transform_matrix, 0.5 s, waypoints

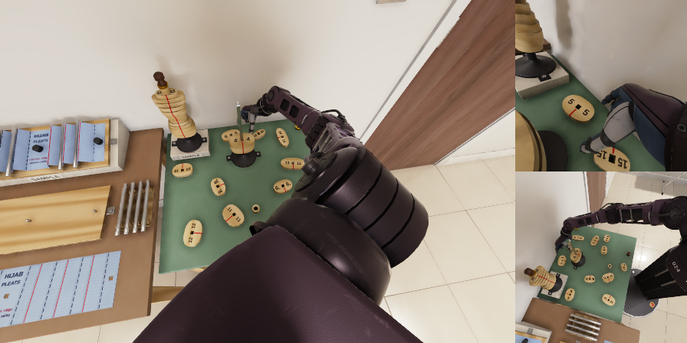R 497 -440 51, 5 43 -90, 96 -26 -8, 50, tips 13 -3 105, 13 82 105, 5 37 62, -9 34 55, -18 33 50. Base. Head -49 61. Camera 94 -54 681, 32 -37 -87, -76 -65 0
matrix: 0.265 0.963 0.046 0.497 0.863 -0.258 0.435 -0.440 0.431 -0.076 -0.899 0.051; gripper: 0.050; thumb: 0.013 -0.003 0.105; index: 0.013 0.082 0.105; middle: 0.005 0.037 0.062; ring: -0.009 0.034 0.055; little: -0.018 0.033 0.050
base: 0.000 0.000 0.000
head: -0.858 1.058

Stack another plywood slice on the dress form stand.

matrix: 0.295 0.953 0.071 0.535 0.920 -0.303 0.249 -0.397 0.259 -0.008 -0.966 0.033; little: -0.018 0.033 0.049
head: -0.857 1.058
